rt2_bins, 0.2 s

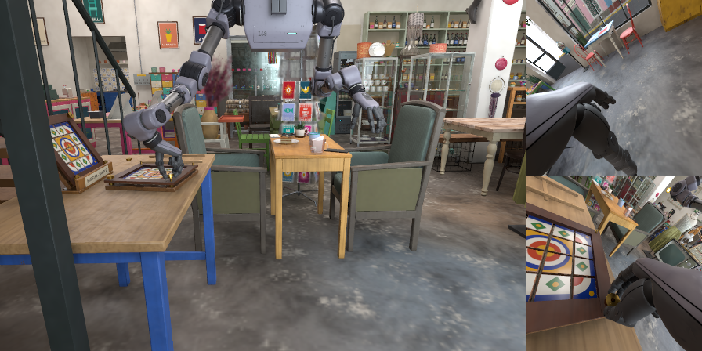R 403 -412 841, 0 0 -100, -71 70 0, 19, tips 15 31 125, 22 65 125, 5 65 125, -12 43 56, -28 40 51. L 280 319 983, 0 0 -100, -86 -50 0, 96, tips 15 12 123, 26 -105 124, 5 -106 125, -16 -106 122, -40 -102 103. Base. Camera 1579 -94 1162, -96 2 -27, 2 100 -1

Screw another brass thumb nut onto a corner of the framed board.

0 128 128 126 128 128 127 242 128 128 128 128 128 128 128 128 128 128 128 128 128 128 128 128 128 128 128 128 128 0 128 128 128 128 128 128 128 128 128 128 128 128 128 128 128 128 128 128
